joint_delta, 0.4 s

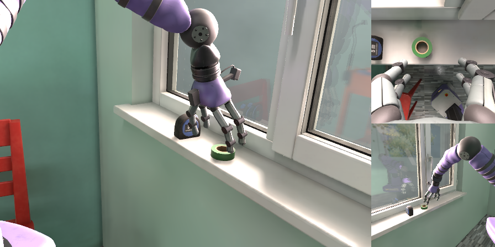R joints -11 47 -65 104 -119 -46 -125, 522 -311 83, 23 -21 -95, -69 -73 0, 103, tips 18 -60 147, 18 59 147, -18 59 147, -18 -59 147. Torso joints 497. Camera -233 -329 379, 93 11 -34, 14 -99 5

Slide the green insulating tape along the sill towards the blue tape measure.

R400438418572451490520523t500486499i500515499m500515499r500485499
